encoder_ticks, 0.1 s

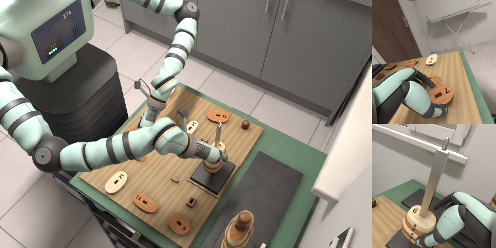R joints 68 27 -41 70 71 -69 66, 657 -17 164, -6 45 -89, 99 11 -1, 42, tips 12 2 105, 12 77 105, 5 36 62. L joints 60 42 -74 106 89 -44 28, 369 -20 39, -39 -23 -89, -50 86 0, 22, tips 13 -15 104, 13 -63 105, 5 -36 56. Torso joints 227. Base. Camera 856 -448 983, -32 48 -82, 83 55 -1
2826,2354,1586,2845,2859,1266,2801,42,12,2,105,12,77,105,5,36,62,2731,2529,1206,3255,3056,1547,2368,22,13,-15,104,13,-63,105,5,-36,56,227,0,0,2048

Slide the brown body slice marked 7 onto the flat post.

2802,2402,1598,2906,2866,1239,2837,42,12,2,105,12,77,105,6,36,62,2758,2560,1227,3277,3054,1537,2439,8,14,-32,101,15,-46,101,5,-36,54,227,0,0,2048
